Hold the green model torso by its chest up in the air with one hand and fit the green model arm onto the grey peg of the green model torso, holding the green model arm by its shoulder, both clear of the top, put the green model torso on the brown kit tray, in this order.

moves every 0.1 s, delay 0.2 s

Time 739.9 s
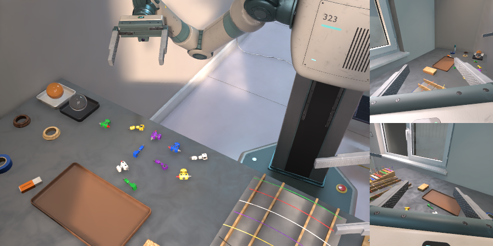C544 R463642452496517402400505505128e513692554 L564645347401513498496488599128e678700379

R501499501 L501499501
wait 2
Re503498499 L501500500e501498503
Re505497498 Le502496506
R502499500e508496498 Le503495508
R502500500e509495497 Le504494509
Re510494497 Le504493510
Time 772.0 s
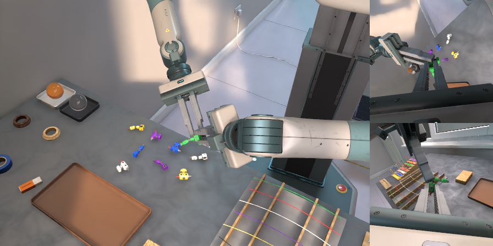C544 R506669407526535410407535487015e477609543 L507665405461567563534574442013e617625373

L502502505
L502500502
L501497498
L501495496
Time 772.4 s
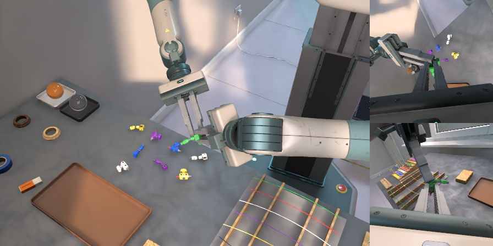C544 R506670407526535410407535487015e477609543 L507666406461567563535574442013e617625374

L501496496
hold
hold
R501499501
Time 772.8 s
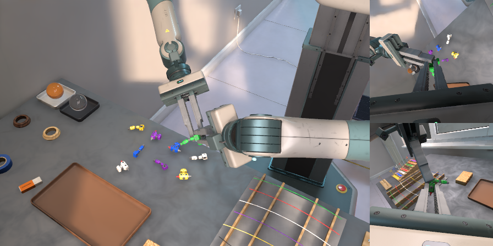C544 R506669406526534410407534487015e477610543 L506665404463567564535574442013e616624373

hold
L502498500500500500537
hold
hold
hold
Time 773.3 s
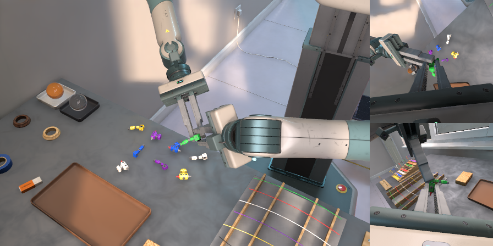C544 R506669406526534410407534487015e477610543 L507665404463567564535574442049e616624373

L501498499
L503492492
R500500500501500501500 L508485487
R490503496503502504500 L521483491
R478506492506503507500 L534486501e530509491
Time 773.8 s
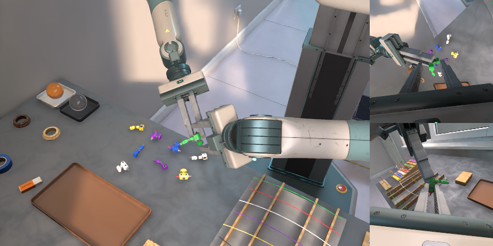C544 R506669406526534410407534487015e477610543 L507664403463567564535574442050e616623373

R467509489509504510500 L537494509
R460511489511505512500e463464463 L533498514
R456513489512506513500e468467463 L528501516
R454514489512506513500e474473466 L523502515500500500500
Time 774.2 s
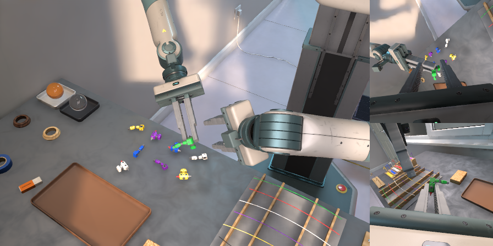C544 R500671403521541411405529491015e470604537 L516659402462568563535574442050e625625369

R454514489513506514500e480481467 L520502513
R452514488514506515500e484487469 L515501510
R447516486515506516500e487492467 L510500507
R442518484516507518500e489497463
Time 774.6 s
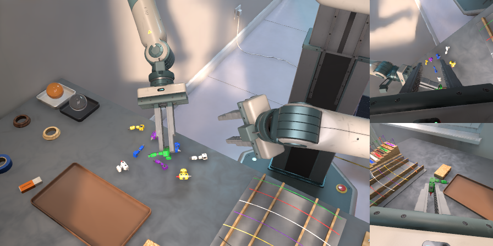C544 R484676399507555417401514501015e461595525 L524660407462568563535574442050e633629369

R438519482517508519500e492503459
R437519481518508519500e495509457
R437519481518508519500e498513454
R437519481518508519500
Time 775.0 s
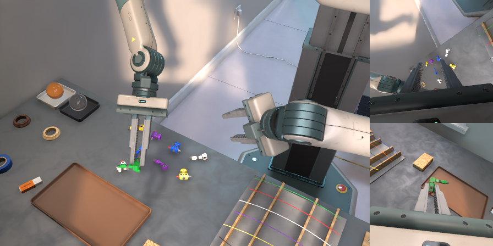C544 R464682393488568428401493510015e457593513 L526660408462568563535574442050e635630369

R438520481517508520500
R443524482516508518500
R458532487512506514500
R474538492507504509500
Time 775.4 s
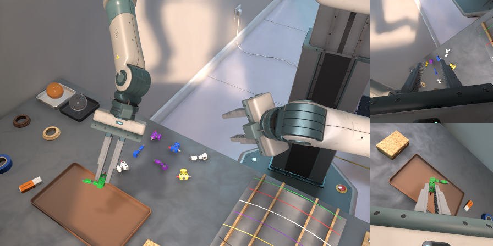C544 R441690386466577446406468514015e456598498 L526660408462568563535574442050e635630369

R488537498503502505500 L502499501
R497530500
R501521501
R502512501
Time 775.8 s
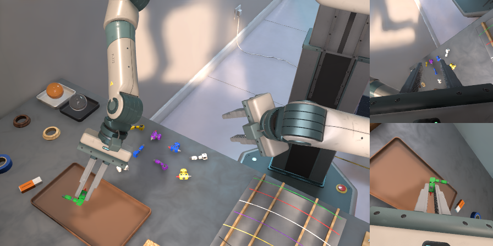C544 R429703382453577457412455515015e461607484 L526660408462568563535574442050e635630369

R502505500
hold
L501499500
hold
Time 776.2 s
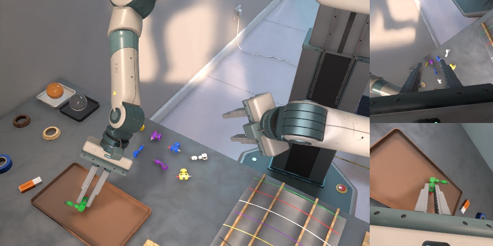C544 R429708383453577457412454515015e462610483 L526660408462568563535574442050e635630369

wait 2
R501497501500500500512
R502496500
R505495500
R509496499
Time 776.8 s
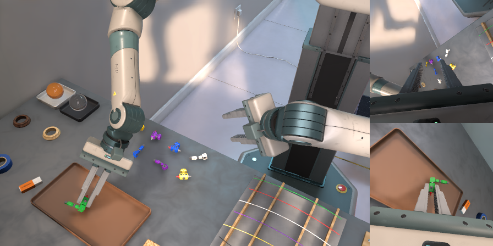C544 R429708383453577457412455515023e462610483 L526661408462568563535574442050e635630369

R512497499
R514497498
R515497498
R515495499
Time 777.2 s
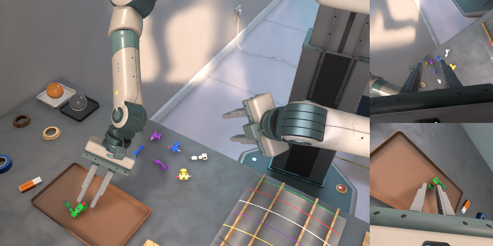C544 R431707382453577457412455515027e462610483 L526660408462568563535574442050e635630369

R515487502
R516476505
R517462510
R520453512
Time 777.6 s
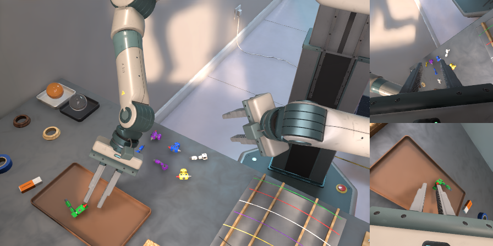C544 R436706382453577457412455515027e462610484 L526661408462568563535574442050e635630369

R520451514
R520454512
R516463510
R513471507
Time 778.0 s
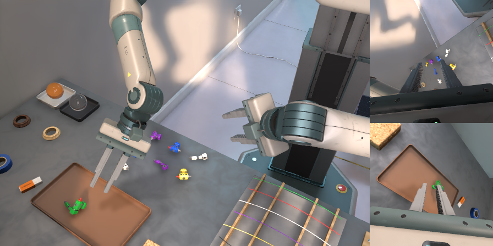C544 R442692385453577457412454515027e458603490 L526660408462568563535574442050e635630369

R508483505
hold
hold
hold
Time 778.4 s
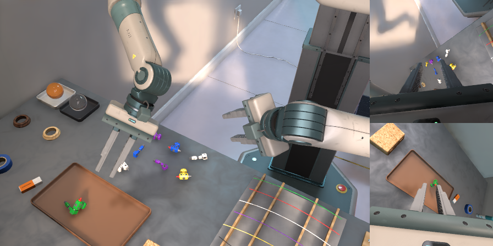C544 R447681388453577457412455515027e456598493 L526661408462568563535574442050e635630369

hold
hold
hold
hold
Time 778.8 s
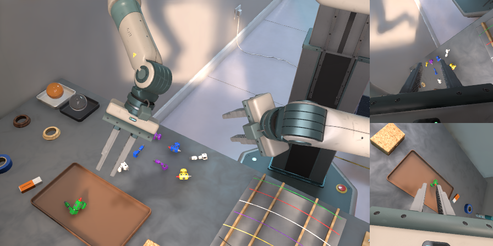C544 R447681388453577457412455515027e456598493 L526661408462568563535574442050e635630369

hold
hold
R501498501
hold
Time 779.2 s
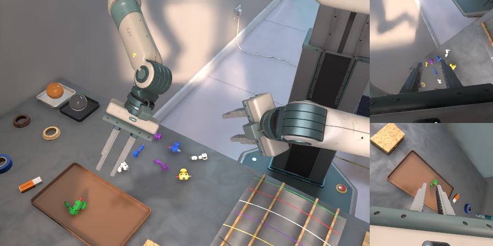C544 R447681388453577457412455515027e456598493 L526660408462568563535574442050e635630369

done
